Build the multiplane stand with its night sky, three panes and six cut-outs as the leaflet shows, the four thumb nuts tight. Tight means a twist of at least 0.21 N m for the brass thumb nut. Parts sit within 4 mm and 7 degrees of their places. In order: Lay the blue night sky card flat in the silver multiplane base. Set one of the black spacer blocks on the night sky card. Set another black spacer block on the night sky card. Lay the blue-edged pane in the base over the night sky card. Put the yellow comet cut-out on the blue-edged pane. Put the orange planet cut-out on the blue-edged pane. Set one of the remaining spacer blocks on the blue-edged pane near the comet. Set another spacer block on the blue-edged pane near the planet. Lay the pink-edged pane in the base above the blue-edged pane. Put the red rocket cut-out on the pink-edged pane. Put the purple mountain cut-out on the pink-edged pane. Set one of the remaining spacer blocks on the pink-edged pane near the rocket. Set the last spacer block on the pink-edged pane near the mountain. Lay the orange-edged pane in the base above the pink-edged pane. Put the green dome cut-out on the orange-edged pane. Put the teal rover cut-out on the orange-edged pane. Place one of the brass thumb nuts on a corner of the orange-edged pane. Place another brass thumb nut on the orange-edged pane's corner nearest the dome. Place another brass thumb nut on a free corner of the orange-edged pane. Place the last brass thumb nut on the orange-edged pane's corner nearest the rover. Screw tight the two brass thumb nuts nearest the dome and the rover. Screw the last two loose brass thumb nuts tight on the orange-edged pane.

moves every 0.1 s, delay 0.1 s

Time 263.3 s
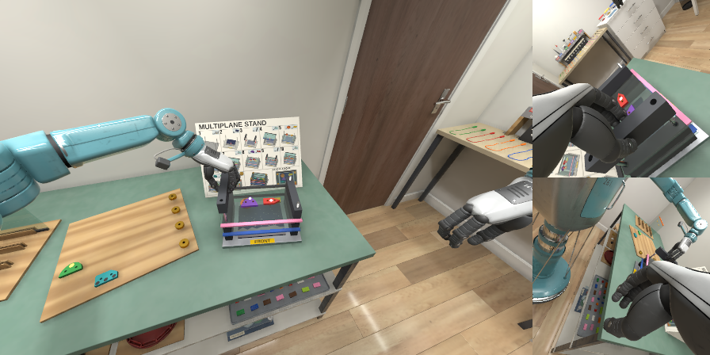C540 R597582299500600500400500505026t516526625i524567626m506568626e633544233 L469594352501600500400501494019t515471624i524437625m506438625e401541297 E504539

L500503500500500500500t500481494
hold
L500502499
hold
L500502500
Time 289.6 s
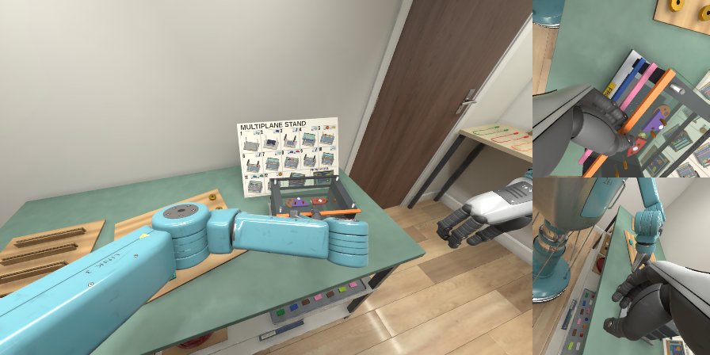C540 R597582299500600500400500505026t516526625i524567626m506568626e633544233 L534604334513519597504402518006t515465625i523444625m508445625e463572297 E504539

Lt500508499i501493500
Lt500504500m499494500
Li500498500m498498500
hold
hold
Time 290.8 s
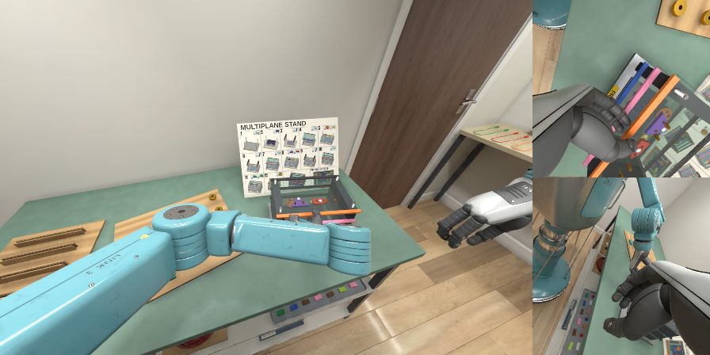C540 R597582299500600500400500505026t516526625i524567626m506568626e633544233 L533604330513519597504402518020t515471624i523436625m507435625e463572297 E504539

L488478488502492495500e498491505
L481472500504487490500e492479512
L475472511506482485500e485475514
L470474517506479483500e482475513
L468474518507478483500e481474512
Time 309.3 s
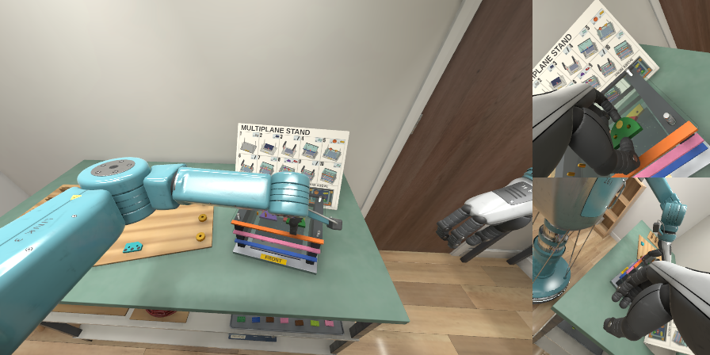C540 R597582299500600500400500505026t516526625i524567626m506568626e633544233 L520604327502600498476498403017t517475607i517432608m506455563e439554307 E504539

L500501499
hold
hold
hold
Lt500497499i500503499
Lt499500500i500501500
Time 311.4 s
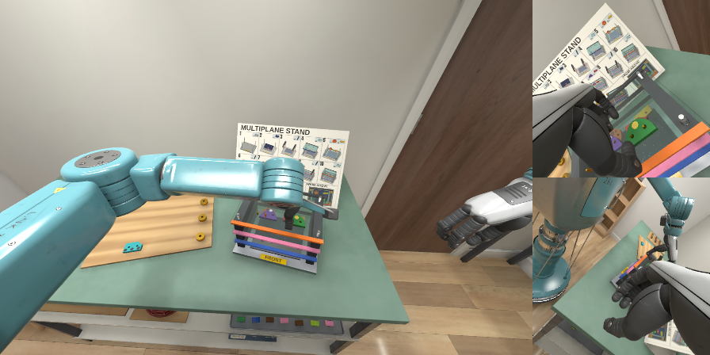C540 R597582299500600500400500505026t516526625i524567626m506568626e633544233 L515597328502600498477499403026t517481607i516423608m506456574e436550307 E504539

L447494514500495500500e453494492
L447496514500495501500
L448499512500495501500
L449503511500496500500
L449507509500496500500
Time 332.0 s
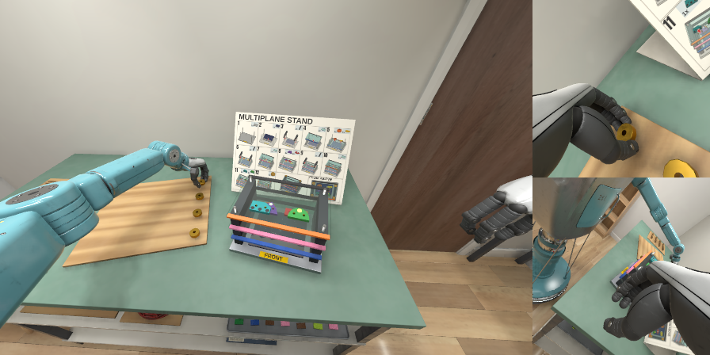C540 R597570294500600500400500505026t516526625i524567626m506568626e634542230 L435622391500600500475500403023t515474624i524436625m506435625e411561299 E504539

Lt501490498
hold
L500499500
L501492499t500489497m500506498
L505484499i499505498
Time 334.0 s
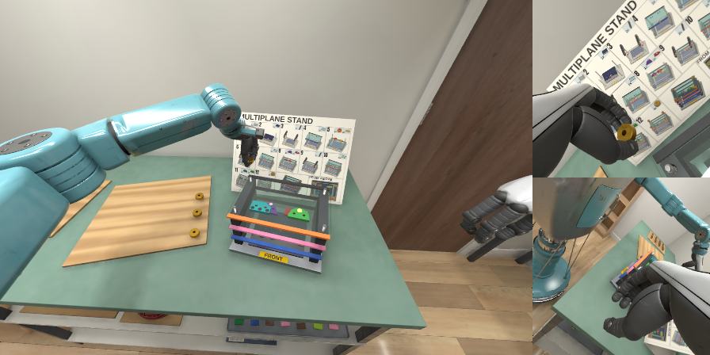C540 R597569294500600500400500505026t516526625i524567626m506568626e634542230 L490581370500600499474499403022t515474624i524437625m506436625e423540305 E504539

L545495477e530495504
L545497476e530496502
L545499475e533496501
L546500475e534497499
L546501476e537498498
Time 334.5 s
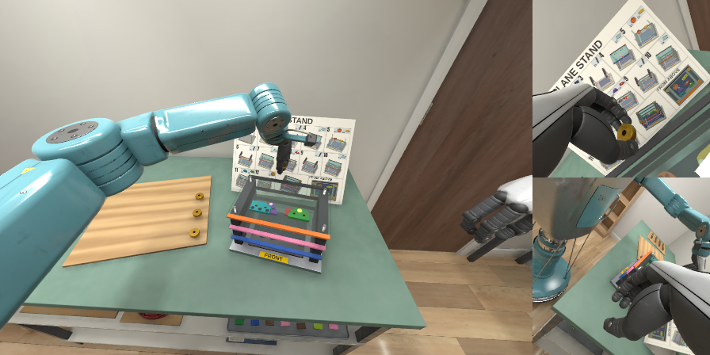C540 R597569294500600500400500505026t516526625i524567626m506568626e634542230 L514579357499600499473499404022t515474624i524437625m506436625e439538307 E504539

L545502475501500499500e538499497
L543502475
L537501479
L528500485500501500500
L515500492
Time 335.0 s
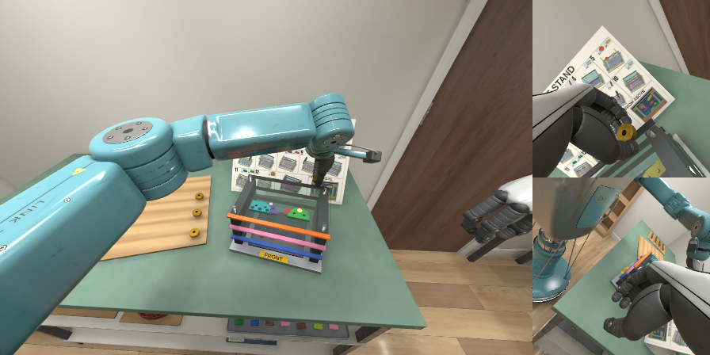C540 R597569294500600500400500505026t516526625i524567626m506568626e633542230 L537580343500600500473500404022t515474624i524437625m506436625e459537304 E504539

L505500497
hold
hold
L499504500
L498507500
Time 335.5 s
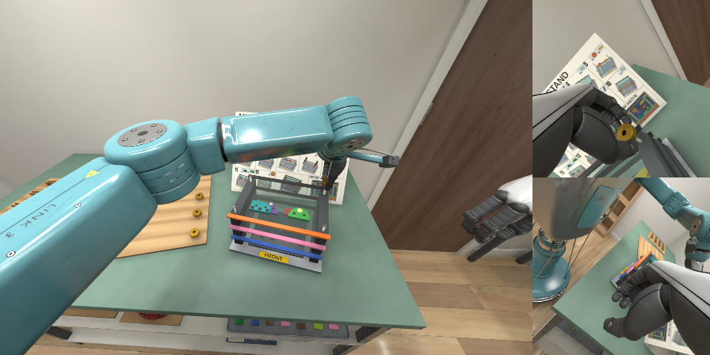C540 R597569294500600500400500505026t516526625i524567626m506568626e634542230 L541580341500600500473500404022t515474624i524437625m506436625e462537303 E504539

L498507501
L499504501
L500502500
L500501499
L500501499t503487497
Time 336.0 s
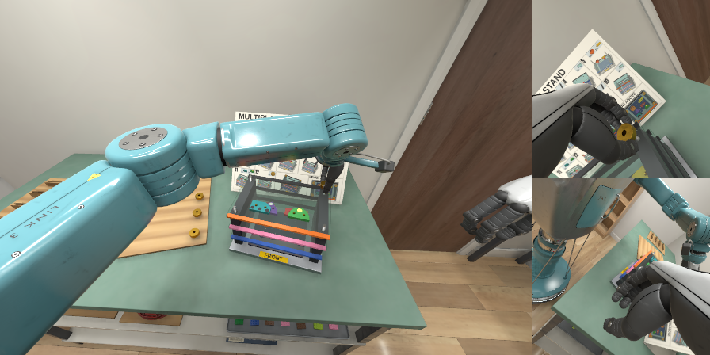C540 R597569294500600500400500505026t516526625i524567626m506568626e633542230 L541582341500600500473500404022t515474624i524437625m506436625e461539303 E504539

L501502500
L500502501
hold
L499503500
L500505500
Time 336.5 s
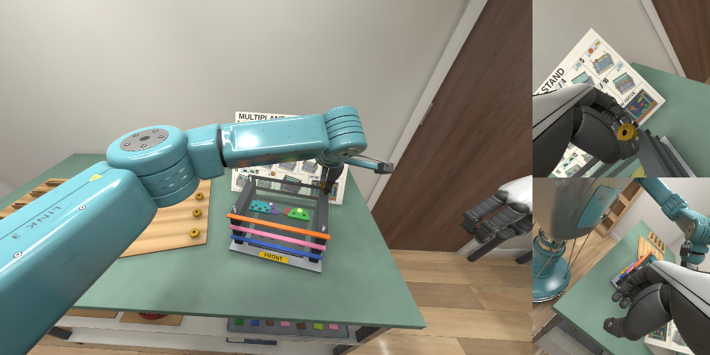C540 R597569294500600500400500505026t516526625i524567626m506568626e633542230 L541583341500600500473500404022t517474624i524436625m506436625e462539303 E504539

L500505500
L500504499
L500502500t500487497
hold
hold
L500501500500508500500
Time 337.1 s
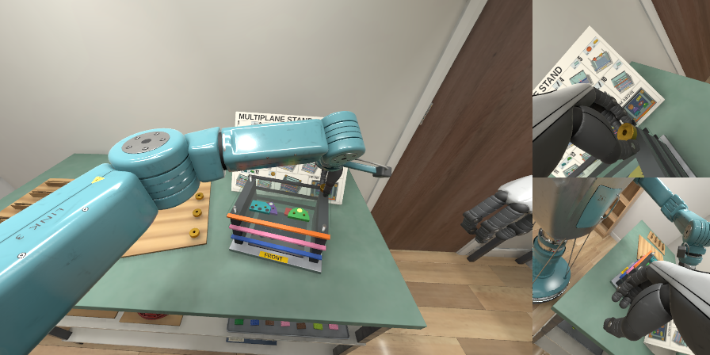C540 R597569294500600500400500505026t516526625i524567626m506568626e634542230 L541585341500600500473500404022t517474624i525436625m506437625e461540303 E504539

L500501500500518500500
L500502500500531500500e479503505
L500502500500541500500
L500502500500544500500
L500502500500539500500
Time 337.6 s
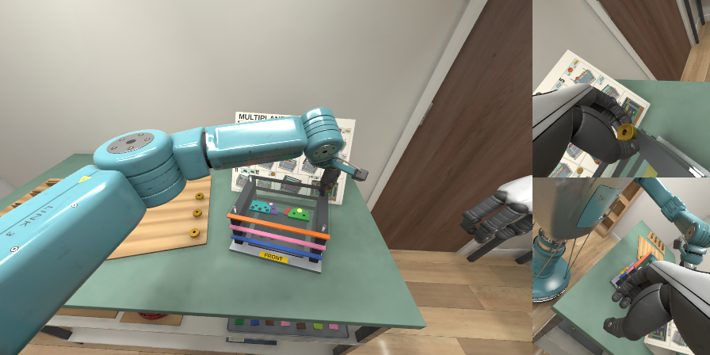C540 R597569294500600500400500505026t516526625i524567626m506568626e634542231 L541585341500600500436500423022t517474624i525436625m506437625e454542305 E504539

L499501500500524500500
Lt499487497
hold
hold
L500502500t499494499i499503500m500503499
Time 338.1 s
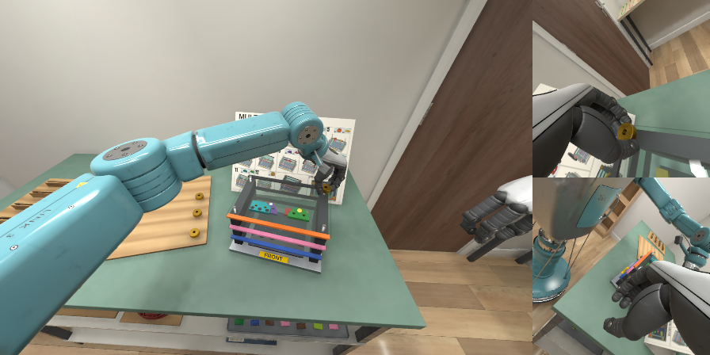C540 R597569294500600500400500505026t516526625i524567626m506568626e633542230 L541585341500600501412500452022t517473624i525436625m506436625e452545306 E504539

Lt501500500i500501500m500501500
Lt500501500i500499500m500499500
Lt500502500i500498500m500499500
Lt500502500i500498500m500498500
Lt500503500i500497500m500497500
Lt499506500i500493500m500491500
Lt499504500i499493500
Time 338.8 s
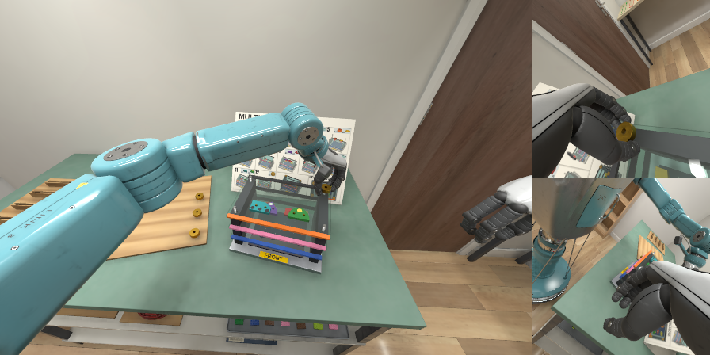C540 R597569294500600500400500505026t516526625i524567626m506568626e634542230 L541586341500600500412500452028t517477624i525433626m506433625e452545305 E504539

Lt499502500m500495500
hold
hold
hold
L498493501
L496480502
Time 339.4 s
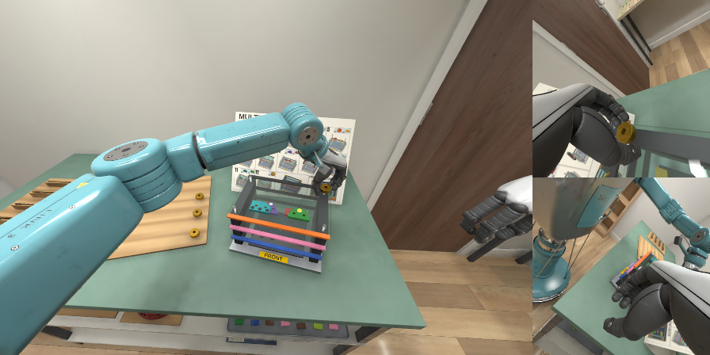C540 R597569294500600500400500505026t516526625i524567626m506568626e634542230 L541586341500600500412500452039t516480624i524426626m506426626e452545305 E504539

L486475506
L469481512499499500500e476490503
L456488517498499499500e465494503
L452490519498498499500
L452491519
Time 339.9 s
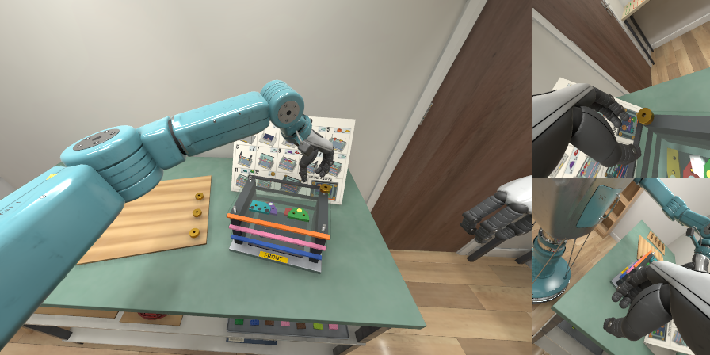C540 R597569294500600500400500505026t516526625i524567626m506568626e633542230 L529576346500600499413500451039t516480624i524426626m506426626e442540307 E504539

L453494519499498500500
L452499519
L452502519500498500500
L453506518501498500500
L453511517501498500500e471505493
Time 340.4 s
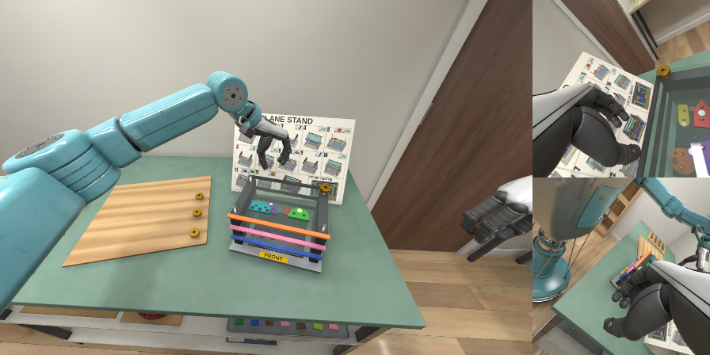C540 R597569294500600500400500505026t516526625i524567626m506568626e634542230 L503574357502600498414500448039t516480624i524426626m506426626e424542305 E504539

L454515516501498500500
L455517515
L456522512501499501500
L457526510501498501500
L458528508
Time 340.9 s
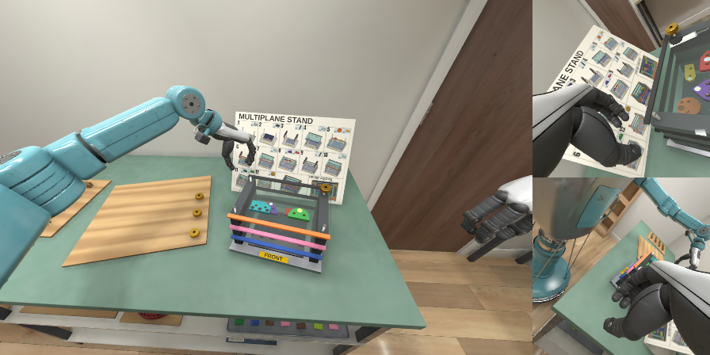C540 R597569294500600500400500505026t516526625i524567626m506568626e634542230 L478582365501600500416501446039t516480624i524426626m506426626e410547301 E504539

L459531506500499500500
L460533505500499501500e483512488
L460533505500498501500e485511489
L460533505e488512490
L460534504499499500500
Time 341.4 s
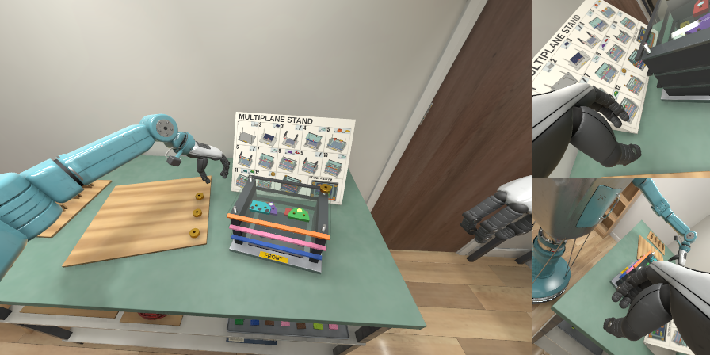C540 R597569294500600500400500505026t516526625i524567626m506568626e634542230 L456599369501600501418501443039t516480624i524426626m506426626e400555295 E504539

L464530504500498500500
L471525503
L481516502500499501500
L492507501
hold
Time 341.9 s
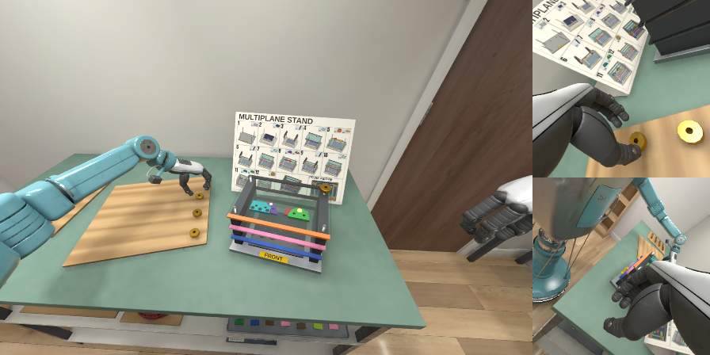C540 R597569294500600500400500505026t516526625i524567626m506568626e634542230 L439614371500600500419500442039t516480624i524426626m506426626e397561291 E504539

hold
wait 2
L501500500
hold
L501500500
hold
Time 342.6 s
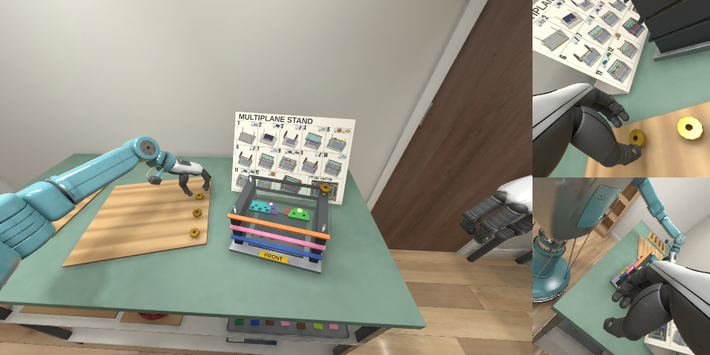C540 R597569294500600500400500505026t516526625i524567626m506568626e634542230 L439614371500600500419500441039t516480624i524426626m506426626e397561291 E504539

hold
hold
L500509500
L500518500
L500519500
L499514500
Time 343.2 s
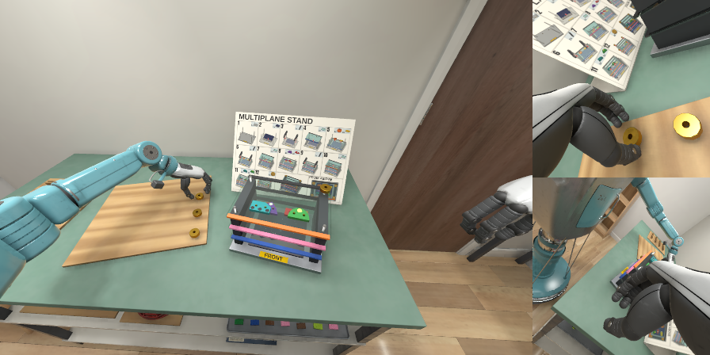C540 R597569294500600500400500505026t516526625i524567626m506568626e634542230 L439619371500600500419500441039t516480624i524426626m506426626e398563291 E504539

L500507500
hold
hold
Lt499496500i500504500m500503500
Lt499494500i500506500m500505500
Li500506500m500505500
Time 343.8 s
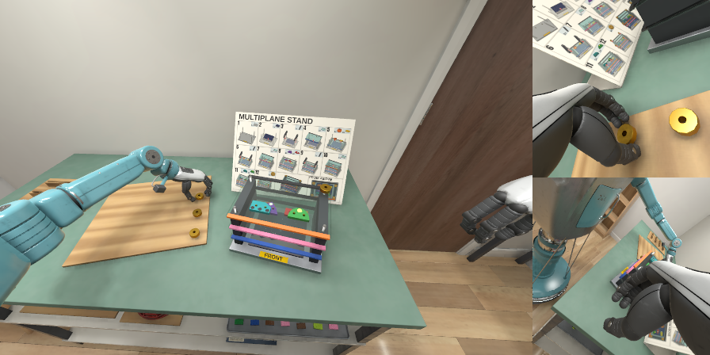C540 R597569294500600500400500505026t516526625i524567626m506568626e634542230 L439622371500600500419500441036t515478624i524428626m506428626e399565291 E504539

Lt500495500i500506500m500506500
Lt500496500i500506500m500506500
Lt500496500i500506500m500506500
Lt500498499i500502499m500501499
Lt501492498i499503498m500502498
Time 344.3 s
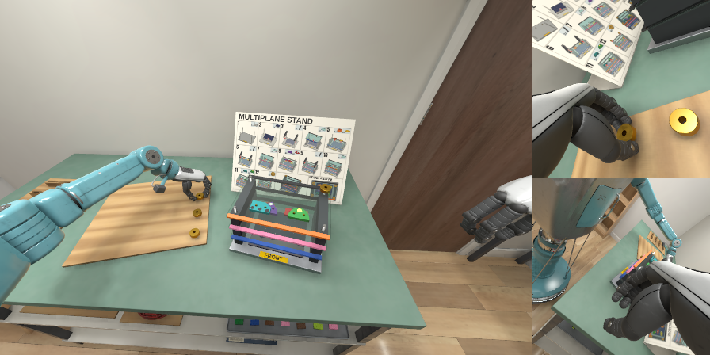C540 R597569294500600500400500505026t516526625i524567626m506568626e634542230 L439621371500600500419500441025t515475625i524435626m506435626e399564291 E504539

Lt501487497i499505498m500504498
Lt501486496i499506498m500506498
Li499507498
hold
Lt501488497
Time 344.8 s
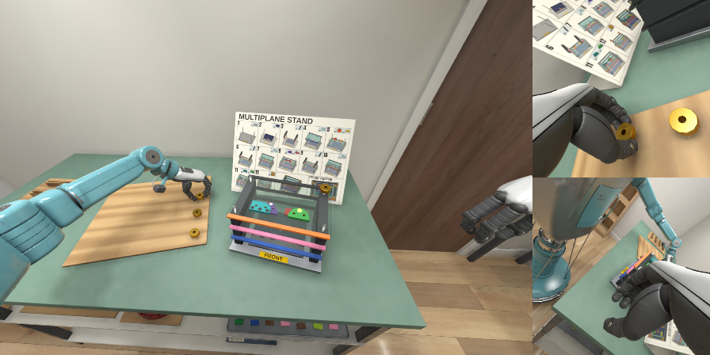C540 R597569294500600500400500505026t516526625i524567626m506568626e634542230 L439622371500600500419500441023t515472624i524435625m507434625e399564291 E504539

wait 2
L501491499
L505482497500499500500
L515472490500496500500
L525465482499493500500e483482493
L530461478499492500500e485479494
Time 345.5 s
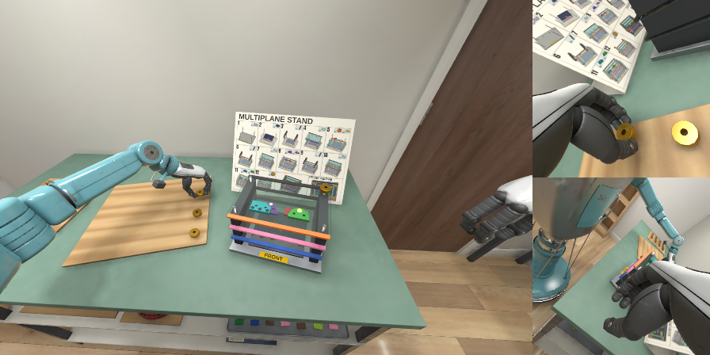C540 R597569294500600500400500505026t516526625i524567626m506568626e634542230 L442615369500600500420500439023t515472624i524435625m507435625e396562290 E504539

L532461477499492499500
L533463476499492499500
L534465476499491500500
L536467476499492499500
L538470475500492499500
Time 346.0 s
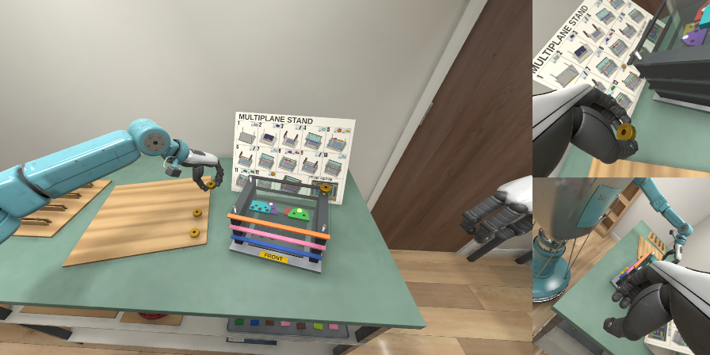C540 R597569294500600500400500505026t516526625i524567626m506568626e634542230 L459594356500600499431499428023t515472624i524435625m507435625e391552289 E504539

L540473475500492499500
L541476475500493500500e517487514
L543478475501493500500e524486517
L544480474501493499500e529488518
L545484473501493499500e533489518
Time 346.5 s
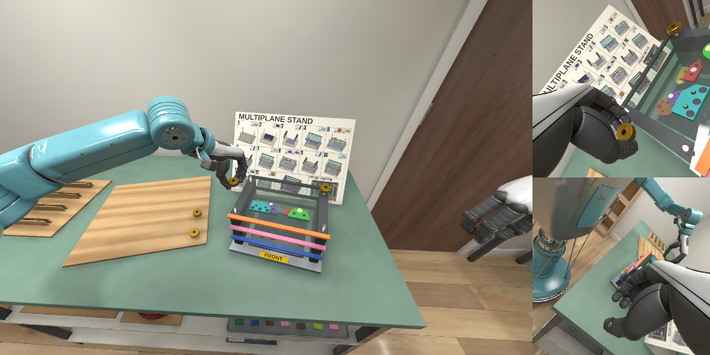C540 R597569294500600500400500505026t516526625i524567626m506568626e634542230 L480580342500600501441501419023t515472624i524435625m507435625e399546295 E504539

L545488473501492500500e538489518
L546492474500492500500e543490517
L546496474500492500500e547492515
L546502474500491500500e550494512
L546506473499491500500
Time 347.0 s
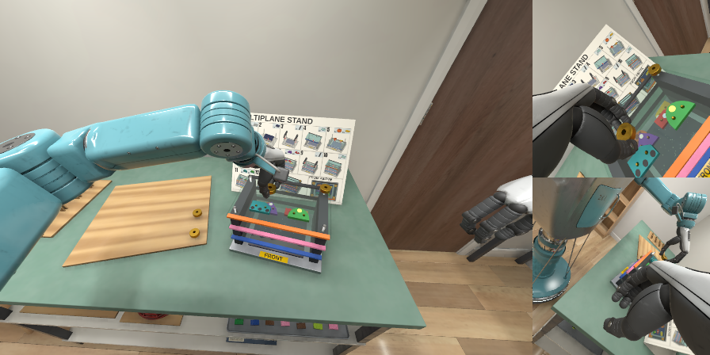C540 R597569294500600500400500505026t516526625i524567626m506568626e634542230 L505574328500600502454502411023t515472624i524435625m507435625e421540305 E504539

L546509473499490500500
L545511474499490500500
L539510478499492499500
L529508482499494499500e536495495
L515504490e519492497
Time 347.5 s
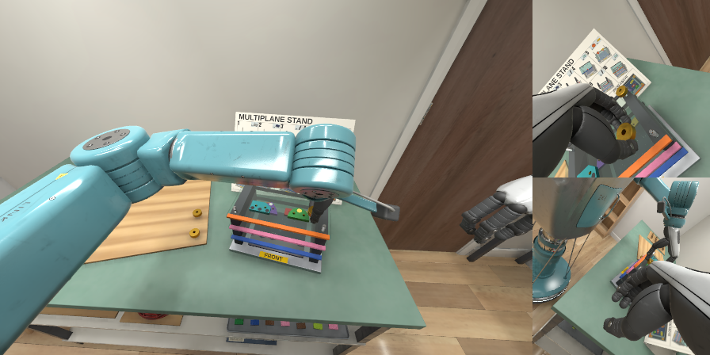C540 R597570294500600500400500505026t516526625i524567626m506568626e633542230 L528579314500600500470500405023t515472624i524435625m507435625e449541306 E504539

L505501497500499500500
hold
hold
L499503500
L499506500
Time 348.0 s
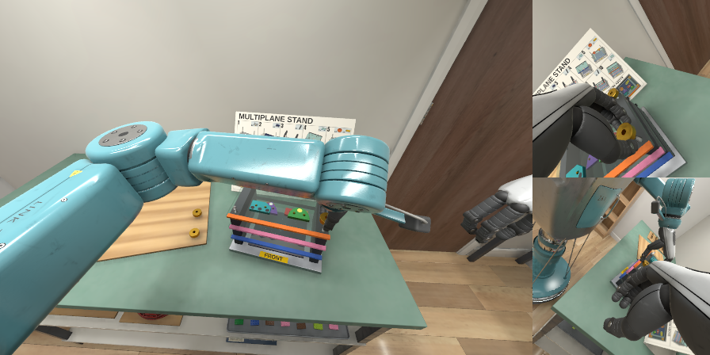C540 R597569294500600500400500505026t516526625i524567626m506568626e634542230 L533580311500600500473500404023t515472624i524435625m507435625e455538305 E504539

L499506500
L500504500
L500503500
L500502499
L500502499e499496500
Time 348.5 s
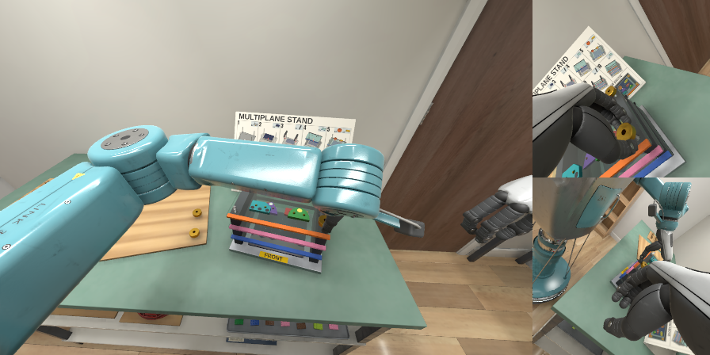C540 R597569294500600500400500505026t516526625i524567626m506568626e634542230 L532582311500600500473500404023t515472624i524435625m507435625e454540305 E504539

L501502500e501492499
L500501501e501491499
L499501501e498493500
L499503501
L500504500
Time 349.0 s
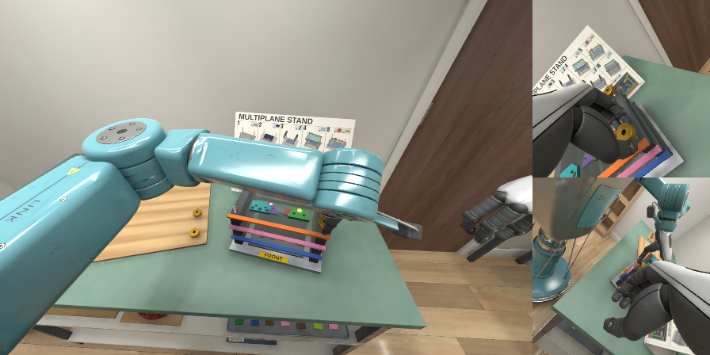C540 R597569294500600500400500505026t516526625i524567626m506568626e633542230 L532584311500600500473500404023t515473624i524435625m507435625e454537305 E504539

L500505500
L500504500
hold
L499502500
hold
Lt499487497i499507499
